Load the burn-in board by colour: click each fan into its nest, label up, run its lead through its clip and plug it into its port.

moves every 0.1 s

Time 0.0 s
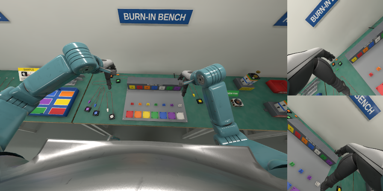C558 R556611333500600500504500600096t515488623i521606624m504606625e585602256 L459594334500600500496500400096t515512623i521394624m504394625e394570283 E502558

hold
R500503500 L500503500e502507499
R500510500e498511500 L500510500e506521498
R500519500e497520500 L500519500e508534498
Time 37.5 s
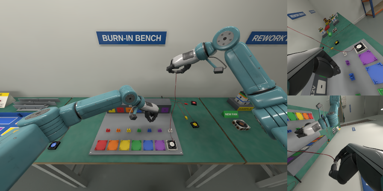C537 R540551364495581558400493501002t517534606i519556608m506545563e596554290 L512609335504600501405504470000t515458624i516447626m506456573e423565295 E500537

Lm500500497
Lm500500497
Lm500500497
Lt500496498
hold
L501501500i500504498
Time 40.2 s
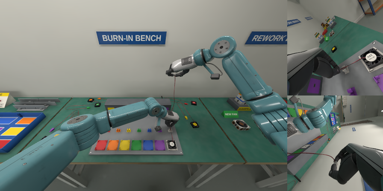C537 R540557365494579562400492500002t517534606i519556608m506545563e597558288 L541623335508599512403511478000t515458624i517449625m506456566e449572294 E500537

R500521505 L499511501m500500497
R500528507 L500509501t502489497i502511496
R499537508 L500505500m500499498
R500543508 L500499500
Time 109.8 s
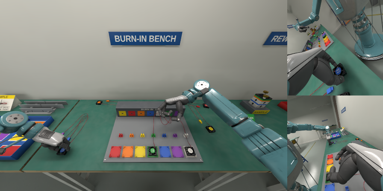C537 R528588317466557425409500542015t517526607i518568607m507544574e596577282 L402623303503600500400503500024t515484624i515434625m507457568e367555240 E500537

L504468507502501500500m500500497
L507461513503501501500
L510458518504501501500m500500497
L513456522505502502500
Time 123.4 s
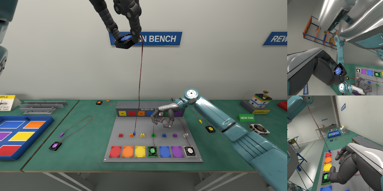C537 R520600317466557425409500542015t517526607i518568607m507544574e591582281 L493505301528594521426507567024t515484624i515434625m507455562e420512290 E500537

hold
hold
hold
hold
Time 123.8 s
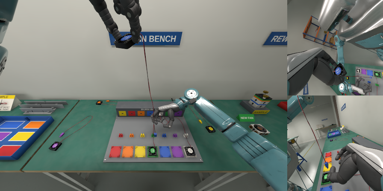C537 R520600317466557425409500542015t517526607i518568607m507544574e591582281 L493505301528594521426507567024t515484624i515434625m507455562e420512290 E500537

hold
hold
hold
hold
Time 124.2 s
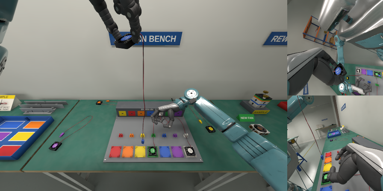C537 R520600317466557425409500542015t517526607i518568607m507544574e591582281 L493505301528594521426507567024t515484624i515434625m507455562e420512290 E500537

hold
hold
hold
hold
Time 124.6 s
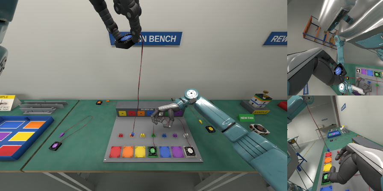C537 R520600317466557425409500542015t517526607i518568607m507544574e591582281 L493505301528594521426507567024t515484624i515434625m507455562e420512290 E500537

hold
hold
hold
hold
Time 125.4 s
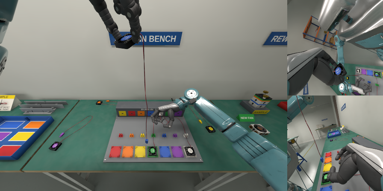C537 R520600317466557425409500542015t517526607i518568607m507544574e591582281 L493505301528594521426507567024t515484624i515434625m507455562e420512290 E500537

hold
hold
hold
hold
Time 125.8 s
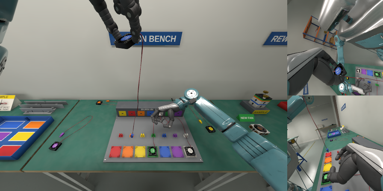C537 R520600317466557425409500542015t517526607i518568607m507544574e591582281 L493505301528594521426507567024t515484624i515434625m507455562e420512290 E500537

hold
hold
hold
hold
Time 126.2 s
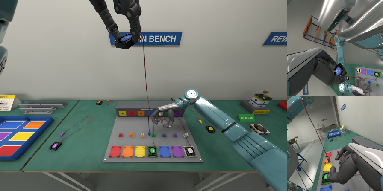C537 R520600317466557425409500542015t517526607i518568607m507544574e591582281 L493505301528594521426507567024t515484624i515434625m507455562e420512290 E500537

hold
hold
hold
hold
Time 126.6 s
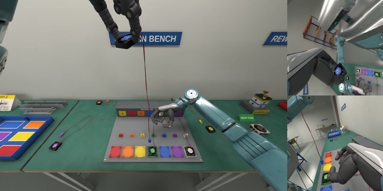C537 R520600317466557425409500542015t517526607i518568607m507544574e591582281 L493505301528594521426507567024t515484624i515434625m507455562e420512290 E500537

hold
hold
hold
hold
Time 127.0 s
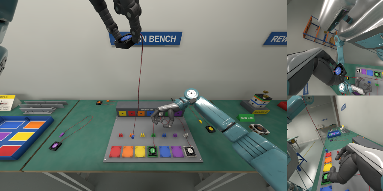C537 R520600317466557425409500542015t517526607i518568607m507544574e591582281 L493505301528594521426507567024t515484624i515434625m507455562e420512290 E500537

hold
hold
Lt502487498i502510498
hold
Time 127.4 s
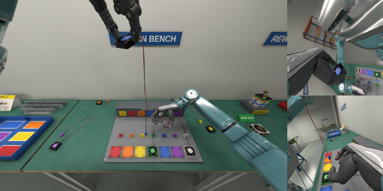C537 R520600317466557425409500542015t517526607i518568607m507544574e591582281 L493505301528594521426507567024t515483624i515433626m507455562e420512290 E500537

hold
hold
hold
hold
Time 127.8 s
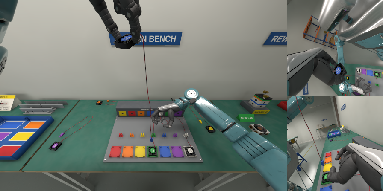C537 R520600317466557425409500542015t517526607i518568607m507544574e591582281 L493505301528594521426507567024t516483624i515433626m507455562e420512290 E500537

hold
hold
hold
hold
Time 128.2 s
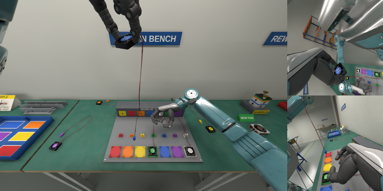C537 R520600317466557425409500542015t517526607i518568607m507544574e591582281 L493505301528594521426507567024t516483624i515433626m507455562e420512290 E500537

hold
hold
hold
hold
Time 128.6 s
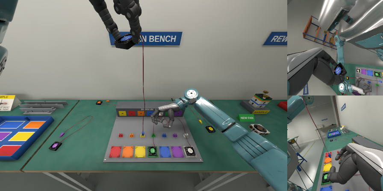C537 R520600317466557425409500542015t517526607i518568607m507544574e591582281 L493505301528594521426507567024t516483624i515433626m507455562e420512290 E500537

hold
hold
hold
hold
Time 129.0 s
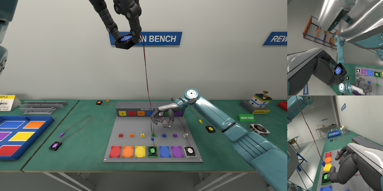C537 R520600317466557425409500542015t517526607i518568607m507544574e591582281 L493505301528594521426507567024t516483624i515433626m507455562e420512290 E500537

hold
hold
hold
hold
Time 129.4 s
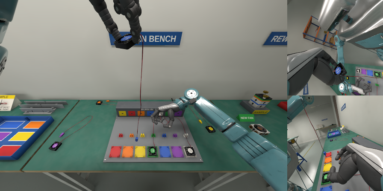C537 R520600317466557425409500542015t517526607i518568607m507544574e591582281 L493505301528594521426507567024t516483624i515433626m507455562e420512290 E500537

hold
hold
hold
hold
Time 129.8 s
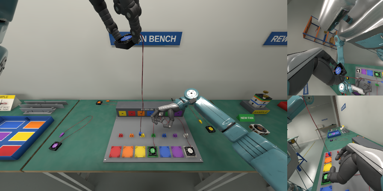C537 R520600317466557425409500542015t517526607i518568607m507544574e591582281 L493505301528594521426507567024t516483624i515433626m507455562e420512290 E500537

hold
hold
hold
hold
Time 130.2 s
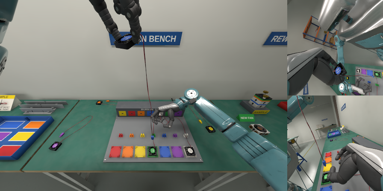C537 R520600317466557425409500542015t517526607i518568607m507544574e591582281 L493505301528594521426507567024t516483624i515433626m507455562e420512290 E500537

hold
hold
hold
hold
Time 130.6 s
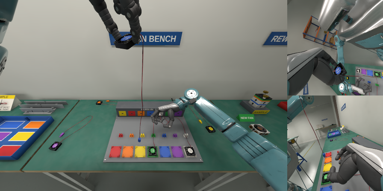C537 R520600317466557425409500542015t517526607i518568607m507544574e591582281 L493505301528594521426507567024t516483624i515433626m507455562e420512290 E500537

hold
hold
hold
hold
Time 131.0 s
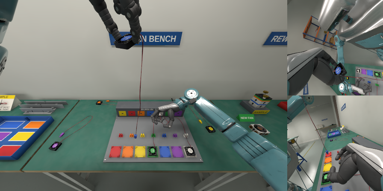C537 R520600317466557425409500542015t517526607i518568607m507544574e591582281 L493505301528594521426507567024t516483624i515433626m507455562e420512290 E500537

hold
hold
hold
hold
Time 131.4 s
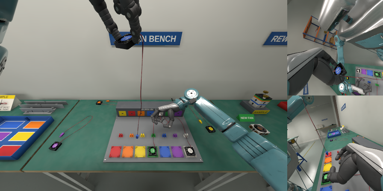C537 R520600317466557425409500542015t517526607i518568607m507544574e591582281 L493505301528594521426507567024t516483624i515433626m507455562e420512290 E500537

hold
hold
hold
hold
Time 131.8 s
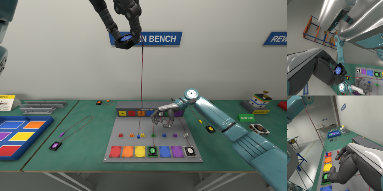C537 R520600317466557425409500542015t517526607i518568607m507544574e591582281 L493505301528594521426507567024t516483624i515433626m507455562e420512290 E500537

hold
hold
hold
hold
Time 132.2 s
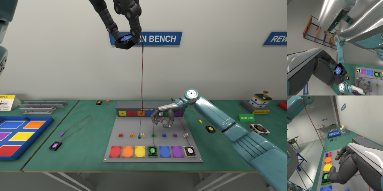C537 R520600317466557425409500542015t517526607i518568607m507544574e591582281 L493505301528594521426507567024t516483624i515433626m507455562e420512290 E500537

hold
hold
hold
hold
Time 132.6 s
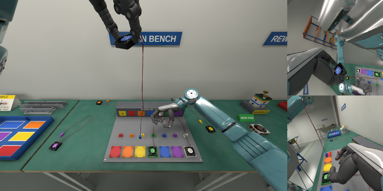C537 R520600317466557425409500542015t517526607i518568607m507544574e591582281 L493505301528594521426507567024t516483624i515433626m507455562e420512290 E500537

Lt500489498i501512497
hold
hold
hold
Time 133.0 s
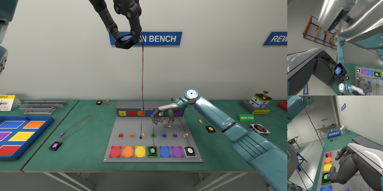C537 R520600317466557425409500542015t517526607i518568607m507544574e591582281 L493505301528594521426507567024t516483624i515433626m507455562e420512290 E500537

hold
hold
hold
hold
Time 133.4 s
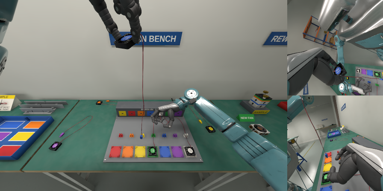C537 R520600317466557425409500542015t517526607i518568607m507544574e591582281 L493505301528594521426507567024t516483624i515433626m507455562e420512290 E500537

hold
hold
hold
hold
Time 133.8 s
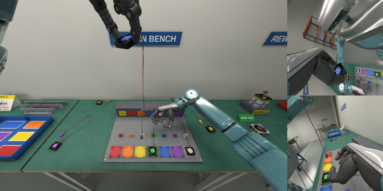C537 R520600317466557425409500542015t517526607i518568607m507544574e591582281 L493505301528594521426507567024t516483624i515433626m507455562e420512290 E500537

hold
hold
R496501499500499501500
R491502498500497501500
R483505496500494501500
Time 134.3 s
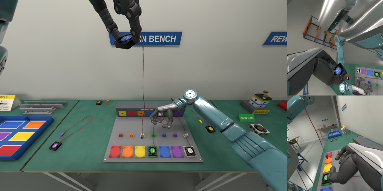C537 R518601317467557425408500540015t517526607i518568607m507544574e589582282 L493505301528594521426507567024t516483624i515433626m507455562e420512290 E500537

R476507495500492501500
R472508494500490501500
R470509493500489501500
R471509493500490501500
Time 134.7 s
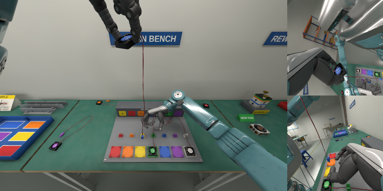C537 R508604314477556421404498527015t517526607i518568607m507544574e577583286 L493505301528594521426507567024t516483624i515433626m507455562e421512290 E500537

R473507494499491501500
R480505496499493500500
R487504498500495500500
R494502499
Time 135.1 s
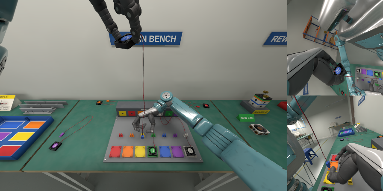C537 R499606312485555418401498516015t517526607i518568607m507544574e566581289 L493505301528594521426507567024t516483624i515433626m507455562e421512290 E500537

Lt499488499
hold
hold
R501500496500500501500
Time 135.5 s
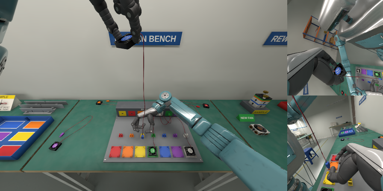C537 R498606312486556418401497515015t517526607i518568607m507544574e566581289 L493505301528594521426507567024t514483624i515433626m507455562e421512290 E500537

R502500492
R502500488500500502500e514507494
R501500485
R501501487
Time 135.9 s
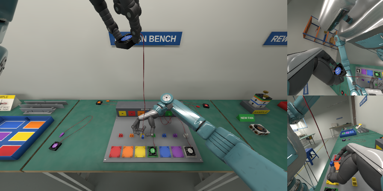C537 R499606307485555418401495515015t517526607i518568607m507544574e571584287 L493505301528594521426507567024t514483625i515433626m507455562e420512290 E500537

R500500492
R499500496
hold
hold
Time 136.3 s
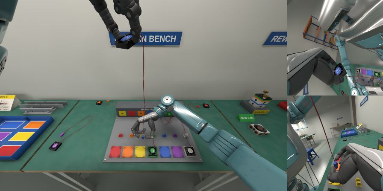C537 R499607305484555418401495515015t517526607i518568607m507544574e572585285 L493505301528594521426507567024t514483625i515433626m507455562e420512290 E500537

Rt500503500i500498500
Rt500505500i500495500
hold
Ri500495500
Ri500495500
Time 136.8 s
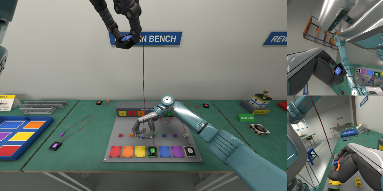C537 R499607305484555418401495515008t517531607i518563608m507544574e572585286 L493505301528594521426507567024t514483625i515433626m507455562e420512290 E500537

Rt500501500i500495500
Rt500502500i500495500
Rt500503500i500495500 Lt502488498
Rt500504500i500495500
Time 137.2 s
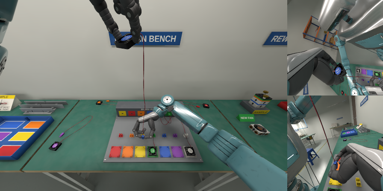C537 R499607305484555418401495515003t517533607i518557608m507544574e572585286 L493505301528594521426507567024t514483625i515433626m507455562e421512290 E500537

Rt500501499i500499499
Rt501504497i501496497m500500497
Rt501507495i501493495
Rm500500497
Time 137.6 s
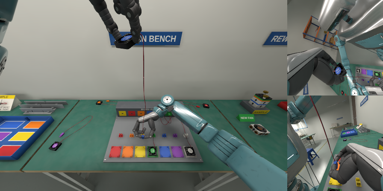C537 R499607305484555418401495515001t518534606i519557608m507544572e572585286 L493505301528594521426507567024t516483624i515433626m507455562e421512290 E500537

Rt501508497i502491496m500500497
Rm500500497
Rm500500497
Ri501491495m500500497
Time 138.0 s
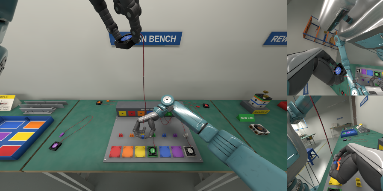C537 R499607305484555418401495515000t518535606i520556608m507544568e572585286 L493505301528594521426507567024t516483624i515433626m507455562e420512290 E500537

hold
Rm500500497
hold
R501499501m500500497 L500502500
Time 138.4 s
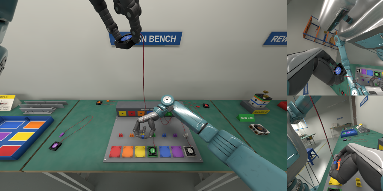C537 R499607305484555418401495515000t518535606i519556608m507544565e572585286 L493505301528594521426507567024t516483624i515433626m507455562e420512290 E500537

R502497502502500500500 L501506500499499501500
R504494505505500500500 L502513500499498501500
R508489509509499499500m500501499 L504523500498496501500e492511503
R511484512513499498500 L506532500498495502500t500489498e489516503
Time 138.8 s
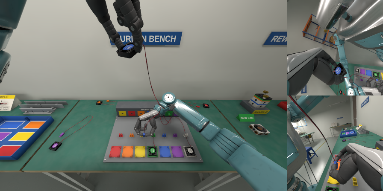C537 R501604307485561422401495515000t518535606i519556608m507544563e574583287 L494511301526594521424507564024t516483624i515433626m507455562e418516291 E500537

R513479515516499498500 L507540500498493502500e487519503
R515478517517500498500 L508545500497492503500e488522503
R515477517517500498500 L508546501497492503500e490522503
R515477517518499498500 L508546501497493502500e490522502
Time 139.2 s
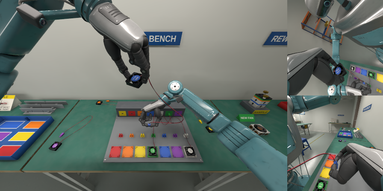C537 R507596315488579439401494513001t518535606i519556608m507545563e580576289 L497529301520596520417506555024t515483624i515433626m507455562e414524292 E500537

R515478517518499498500 L508546500497493502500
R515478517518499499500 L508546501497492502500
R515478517518499499500 L509546501497492502500
R515478516518500499500 L509546500496492502500
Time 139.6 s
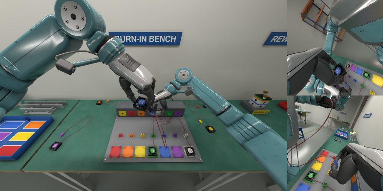C537 R514587323490592463401494510001t518535606i519556608m507545563e585569291 L500549301515597517411506545024t515483624i515433626m507455562e411534293 E500537

R514478517518500499500 L511545500496492502500e500517502
R514478517517499498500 L514544501497492502500e501515502
R513478517517499498500 L517543501497492502500
R511478517518500499500 L520542500497492501500
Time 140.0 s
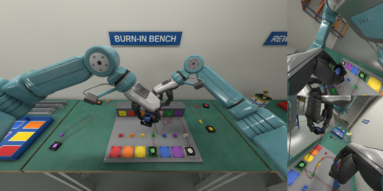C537 R520578331493599488400494507001t518535606i519556608m507545563e589563291 L506568301510599513406505534024t515483624i515433626m507455562e412541294 E500537

R509478517518500499500 L522541500497492501500
R508478518518499499500 L522541501496492501500
R508478518518499500500 L522542501496492501500
R509478518518500500500 L522542501497492501500e518516504
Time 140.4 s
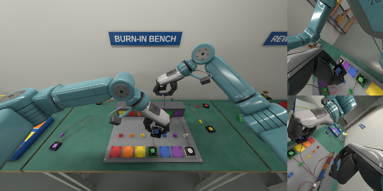C537 R523568340494599514400493505001t518535606i519556608m507545563e592558291 L515586301507599509403505522024t515483624i515433626m507455562e419550297 E500537

R509478518518500499500 L523541501497492501500
R508478518518500499500 L522541501497492501500
R508479519518500500500 L519542500496492500500
R508480518517500500500 L515542501496492500500
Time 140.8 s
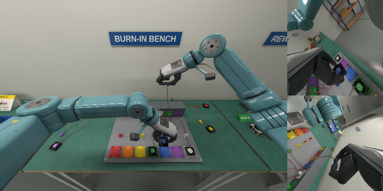C537 R527559349495592540400493503001t518535606i519556608m507545563e595555290 L524604301504600504401504510024t515483624i515433626m507455562e427558297 E500537

R507482515516499500500 L509538501497493500500
R505485513513499500500 L505532500498494500500
R504490509509500500500 L502523500499496500500
R503494506506500500500 L500514500499498500500
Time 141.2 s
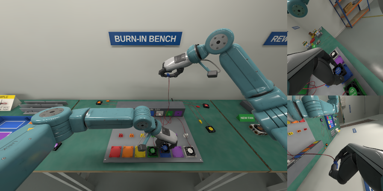C537 R530552355494582556400492501001t518535606i519556608m507545563e596554290 L527618301504600500400504502024t515483624i515433626m507455562e430566296 E500537

L500506500500499500500
R500499501
hold
Rt501507498i502491494
